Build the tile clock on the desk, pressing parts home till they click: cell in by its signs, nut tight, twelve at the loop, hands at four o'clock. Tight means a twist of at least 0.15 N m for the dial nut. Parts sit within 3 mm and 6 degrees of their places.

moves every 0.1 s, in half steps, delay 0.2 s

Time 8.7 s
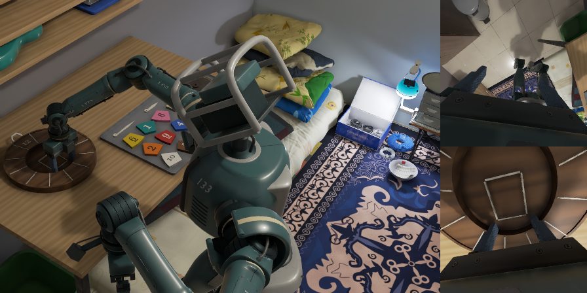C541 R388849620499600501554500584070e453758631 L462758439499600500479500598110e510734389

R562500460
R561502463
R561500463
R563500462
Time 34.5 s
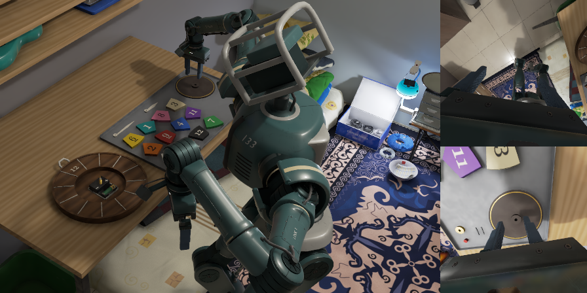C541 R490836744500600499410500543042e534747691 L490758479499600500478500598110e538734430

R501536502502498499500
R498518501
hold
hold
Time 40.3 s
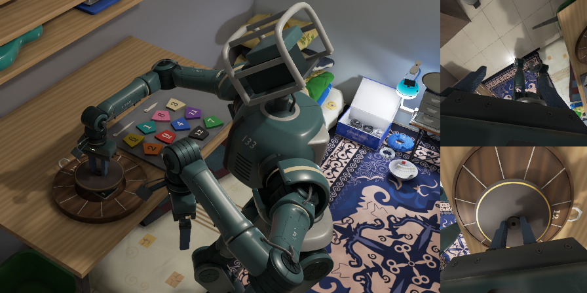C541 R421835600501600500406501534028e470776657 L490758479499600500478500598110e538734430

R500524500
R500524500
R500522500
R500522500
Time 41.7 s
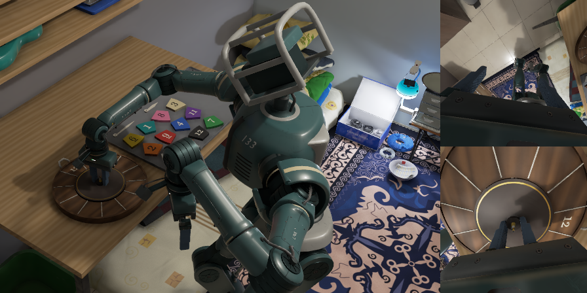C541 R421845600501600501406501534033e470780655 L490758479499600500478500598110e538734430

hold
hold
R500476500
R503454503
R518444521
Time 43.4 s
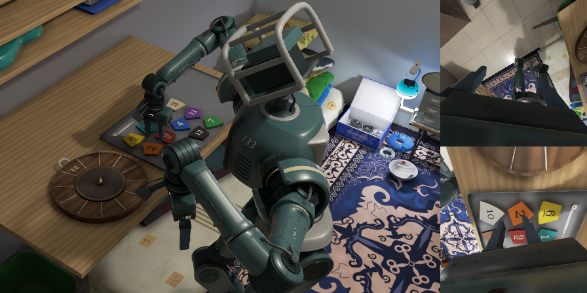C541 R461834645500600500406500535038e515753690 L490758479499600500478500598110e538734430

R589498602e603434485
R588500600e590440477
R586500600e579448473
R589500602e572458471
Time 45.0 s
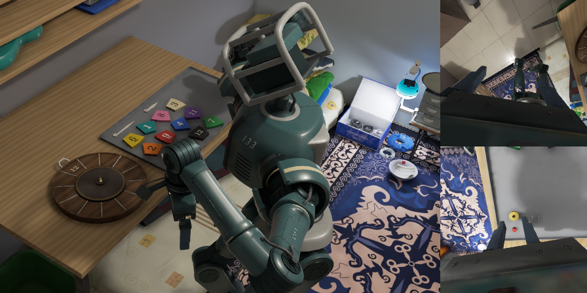C541 R532839726500600500407500537035e570737679 L490758479499600500478500598110e538734430

R498518501
R499506498
hold
hold
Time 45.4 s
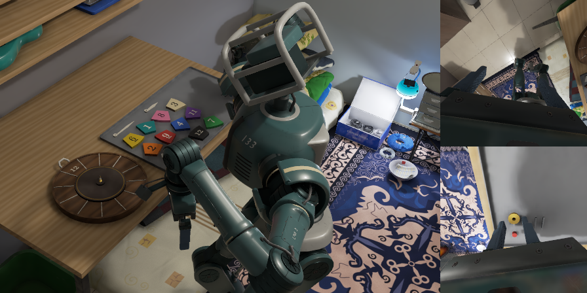C541 R533846726500600500407500536035e568742681 L490758479499600500478500598110e538734430

hold
R498508501500494500500
R496518501500486500500
R498524501
R500522500500496500500
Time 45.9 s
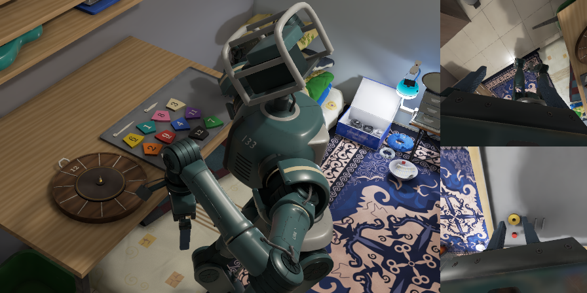C541 R532847726500600500406500534035e567742681 L490758479499600500478500598110e538734430

R500516500
R500510500
hold
R500502500
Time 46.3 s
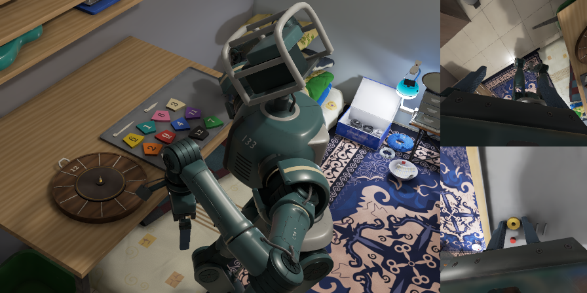C541 R532851726500600500405500530035e566745683 L490758479499600500478500598110e538734430

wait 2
R500498500
R500496500
hold
R500498500
R500500500500500500466
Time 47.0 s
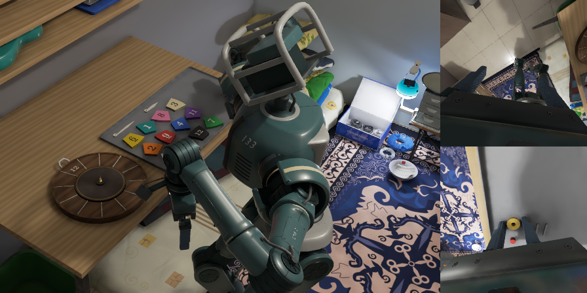C541 R532851726500600500405500530035e566745683 L490758479499600500478500598110e538734430

hold
R500500500
hold
hold
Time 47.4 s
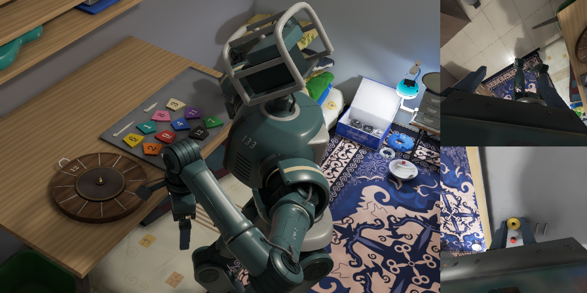C541 R532851726500600500405500530026e566745683 L490758479499600500478500598110e538734430

hold
R500478500
R497454499500498500500e515476488
R490432489500494500500e519462482
R478426476500488500500
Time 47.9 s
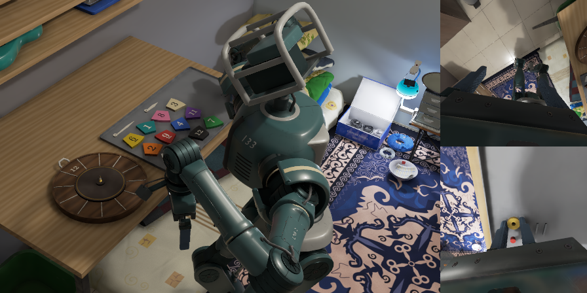C541 R532850726500600500405500530025e567744682 L489758480499600500478500598110e538734430

R460438455500478500500
R442458434498470501500
R424480415498462501500
R415494408498456501500e473482508
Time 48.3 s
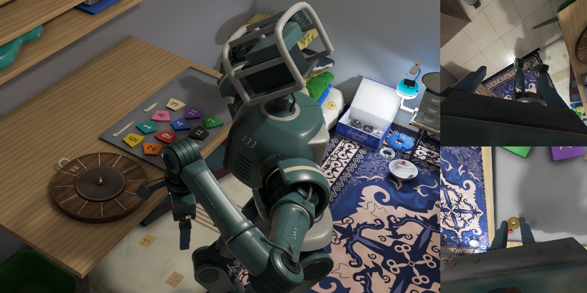C541 R529837723500600501403500524025e569735678 L490758479499600500478500598110e538734430

R411502403498454501500e463492516
R411502403500454500500e456498520
R410500401500454500500e451506524
R410500401498454501500e446516526
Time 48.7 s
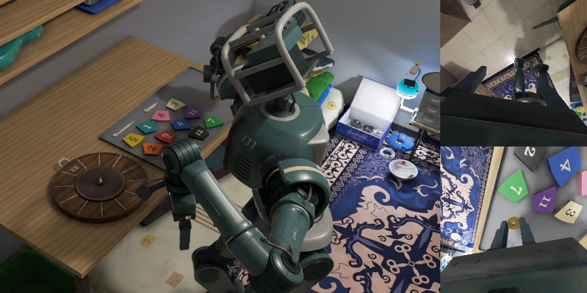C541 R511833703500600500400500491025e564730680 L489758479499600500478500598110e538734430

R410500401498454501500e438524529
R410502401498454501500e428532531
R411500403500454500500e417540529
R413502402500454500500e414548526
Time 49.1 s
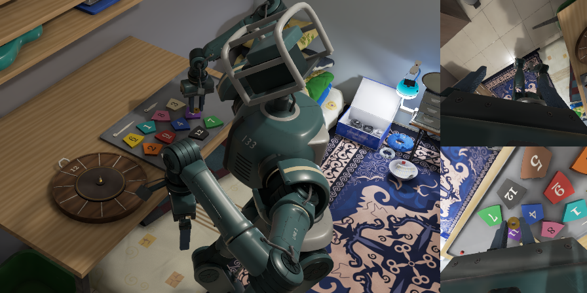C541 R492833682500600500409500458025e552733685 L490758479499600500478500598110e538734430

R412500400500454500500
R411500403500456500500
R411500403498456501500
R413502402498454501500
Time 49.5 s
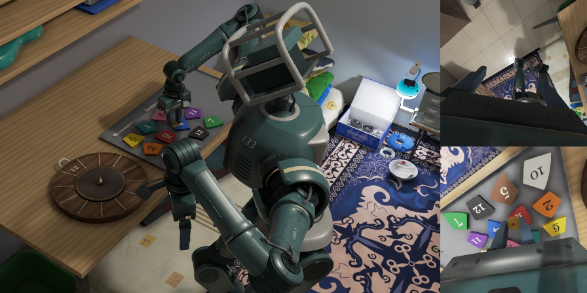C541 R474833661500600500428501430025e533743691 L490758479499600500478500598110e538734430

R412500400501452502500
R410500401501454502500
R410500401500454500500
R413502402500454500500e392548438
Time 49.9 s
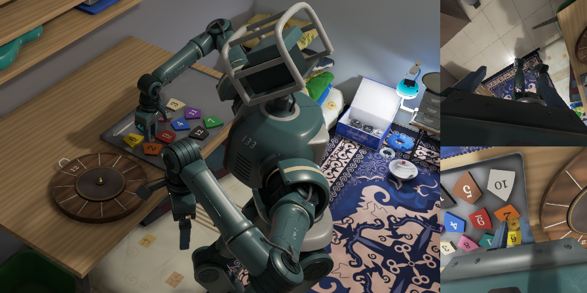C541 R455833641500600500455500411025e509758688 L490758479499600500478500598110e538734430

R413500402501454502500
R411500403501454502500
R415502403500456500500
R423500413500458500500
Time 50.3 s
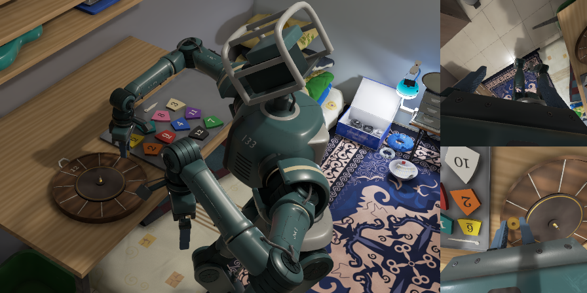C541 R436833620500600500487500401025e486769676 L489758479499600500478500598110e538733430

R438500431501466502500
R457502452499478503500
R476506475499490503500
R491508493
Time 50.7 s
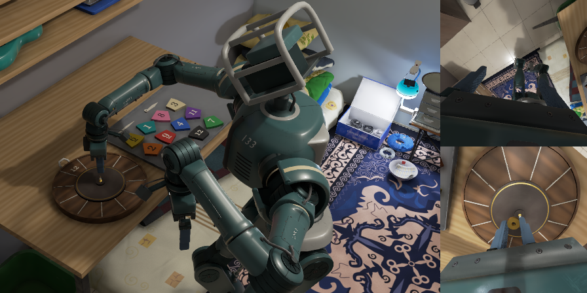C541 R422833604501600501514500401025e470774658 L489758479499600500478500598110e538733430

R500506500500500500500
hold
hold
R500500500
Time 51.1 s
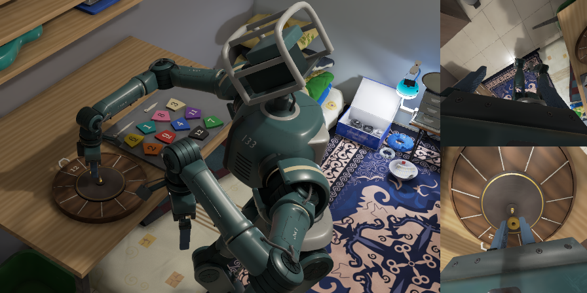C541 R417834599500600500521500402025e468774654 L490758479499600500478500598110e538733430

R503500501
R511502502
R520506503497500499500
R518512504
R512514504
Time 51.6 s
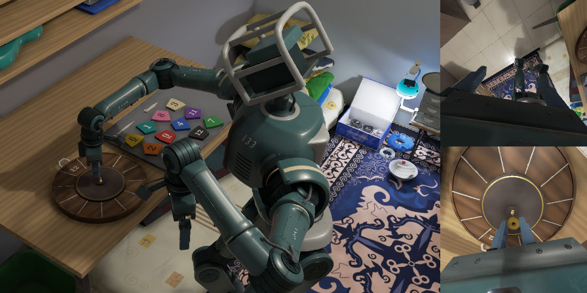C541 R418835599500600500521500402025e468774655 L489758479499600500478500598110e538733430

R506516500
R502518499
R500520500
R500520500
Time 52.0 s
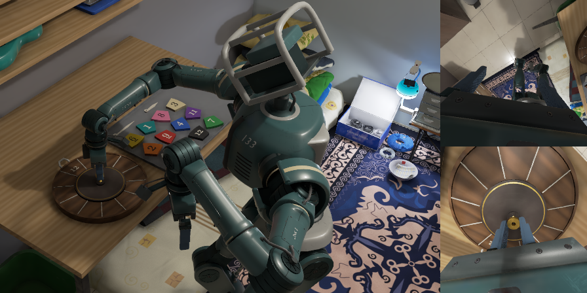C541 R421838600500600499521499402025e470775657 L490758479499600500478500598110e538733430

R500518500
R500514500
hold
hold
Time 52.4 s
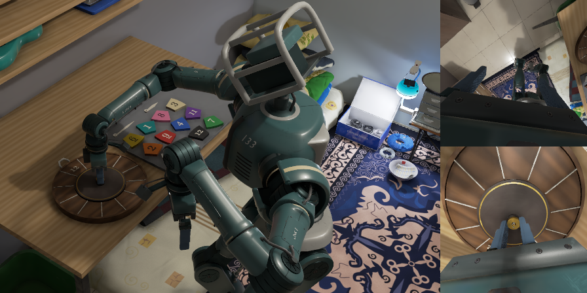C541 R421842600500600499521499402025e470777656 L490758479499600500478500598110e538733430

hold
R500504500500522500500
R500504500500546500500
R500504500500576500500
R500504500500598500500
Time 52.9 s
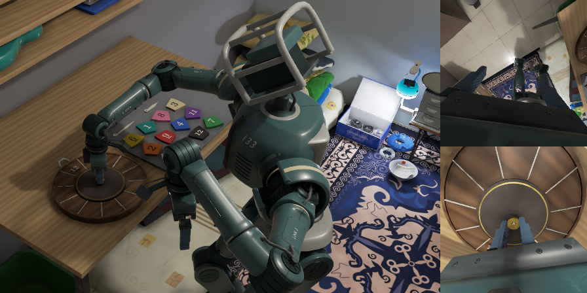C541 R421842600500600499516499401024e470777656 L490758479499600500478500598110e538733430

R500504500500610500500
R500504500499612498500
R500504500499610498500
R500504500500610500500
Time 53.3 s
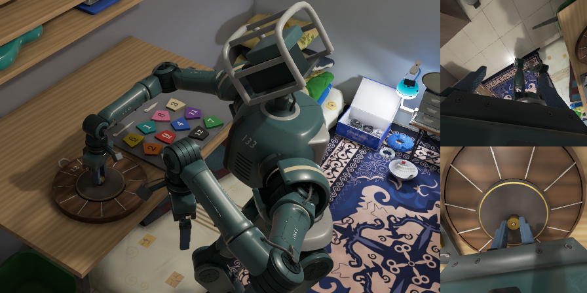C541 R421842600500600500463500407024e471779656 L490758479499600500478500598110e538733430

R500504500500612500500
R500504500500606500500
R500504500500582500500
R500504500500556500500
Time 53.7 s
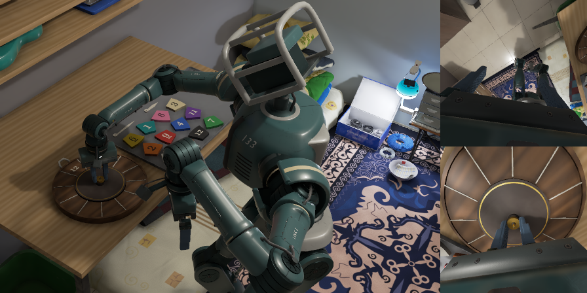C541 R421842600500600500404500471024e471781656 L490758479499600500478500598110e538733430

R500504500498542501500
R500504500498538501500
R500504500500538500500
R500504500500542500500
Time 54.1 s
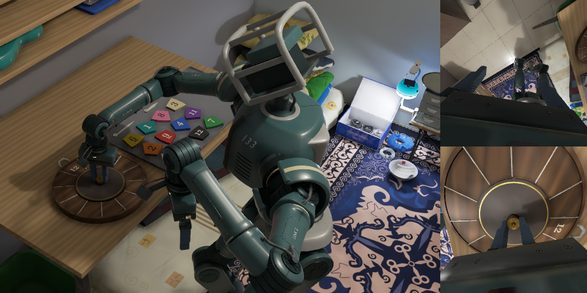C541 R421842600500600500401500517024e472782655 L490758479499600500478500598110e538733430

R500504500499566498500e500500500
R500504500499594498500
R500504500500608500500
R502504499500610500500
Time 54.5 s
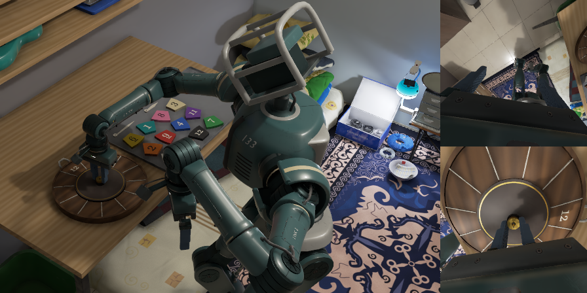C541 R421842600500600499413500549024e472783655 L490758479499600500478500598110e538733430

R500504500497612499500
R500504500497608499500
R500504500500582500500
R500502500500556500500
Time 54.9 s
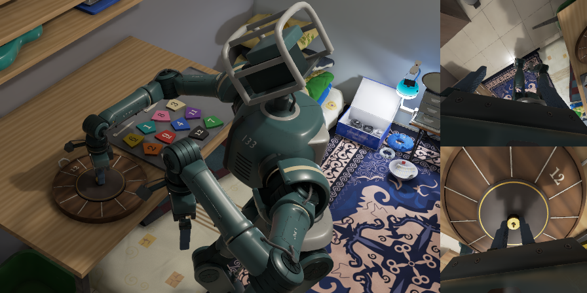C541 R421842600500600500473500596024e472785655 L490758479499600500478500598110e538734430

R500502500500542500500
R500502500500538500500
R500502500498538501500
R500502500500542500500
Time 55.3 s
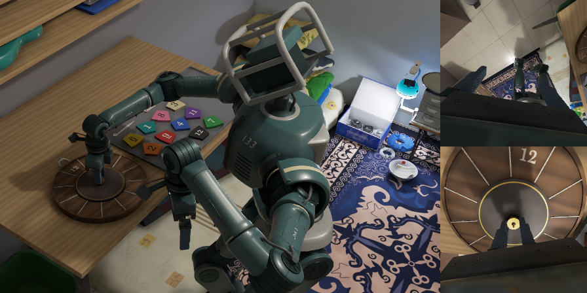C541 R421842600500600500519500598024e473787654 L490758479499600500478500598110e538734430

R500504500499566498500
R500504500497592499500
R500502500498608501500
R502504499500612500500
